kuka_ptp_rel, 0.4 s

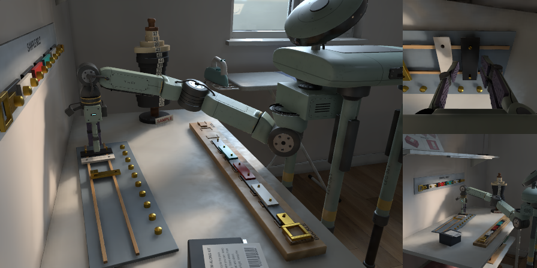R joints 37 110 -94 41 -74 103 -1, 868 -175 53, 0 0 -100, 11 -99 0, 46. Torso joints 448. Base. Camera 809 947 514, -26 -89 -37, -96 27 2

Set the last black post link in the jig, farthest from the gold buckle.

PTP_REL {A1 1.14, A2 -0.91, A3 -0.07, A4 2.45, A5 -0.12, A6 -1.40, A7 1.12}
